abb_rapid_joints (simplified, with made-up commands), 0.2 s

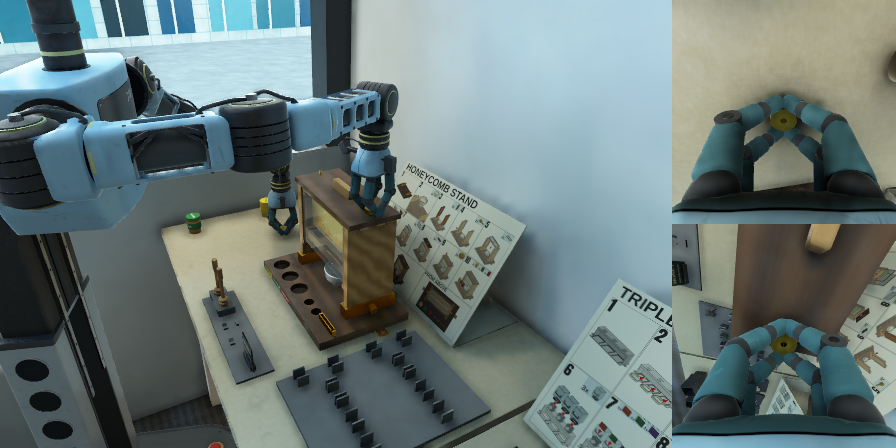R joints 93 -3 -97 48 -84 87 -165, 562 21 285, 0 0 -100, 82 58 0, 0, tips 20 -1 129, 19 5 131, -19 3 130, -19 -4 130. L joints 8 62 -32 83 -118 66 10, 388 452 15, 0 0 -100, 100 1 0, 0, tips 19 5 130, 19 -8 129, -19 -6 130, -19 6 130. Torso joints 802. Base. Camera 360 -822 717, 13 87 -48, 99 -15 0
T_ROB_R: MoveAbsJ [92.7,-2.8,-96.5,47.6,-83.8,86.9,-165.2], v10, fine, tool0;
T_ROB_R: g_MoveTo 0.0;
T_ROB_R: Set_thumb [19.8,-1.3,129.4];
T_ROB_R: Set_index [18.6,4.7,130.6];
T_ROB_R: Set_middle [-18.6,2.6,130.1];
T_ROB_R: Set_ring [-18.6,-4.1,130.1];
T_ROB_L: MoveAbsJ [7.6,61.7,-32.1,83.3,-117.6,66.2,10.0], v10, fine, tool0;
T_ROB_L: g_MoveTo 0.0;
T_ROB_L: Set_thumb [19.1,5.4,129.9];
T_ROB_L: Set_index [18.6,-7.7,129.3];
T_ROB_L: Set_middle [-18.6,-6.3,129.9];
T_ROB_L: Set_ring [-18.6,6.0,129.9];
Set_torso [802.1];
Set_base [0.0,0.0,0.0];

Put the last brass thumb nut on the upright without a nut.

T_ROB_R: MoveAbsJ [92.7,-2.7,-96.5,47.8,-83.8,86.8,-165.1], v10, fine, tool0;
T_ROB_R: g_MoveTo 0.2;
T_ROB_R: Set_thumb [18.1,4.4,126.6];
T_ROB_R: Set_index [18.6,-7.4,124.6];
T_ROB_R: Set_middle [-18.6,-7.6,124.8];
T_ROB_R: Set_ring [-18.6,7.7,124.2];
T_ROB_L: MoveAbsJ [7.5,62.1,-31.9,83.9,-117.4,66.3,10.2], v20, fine, tool0;
T_ROB_L: Set_thumb [18.9,0.0,128.1];
T_ROB_L: Set_index [18.6,0.3,126.2];
T_ROB_L: Set_middle [-18.6,3.7,125.9];
T_ROB_L: Set_ring [-18.6,-3.6,126.2];
Set_base [-0.1,-0.1,0.0];
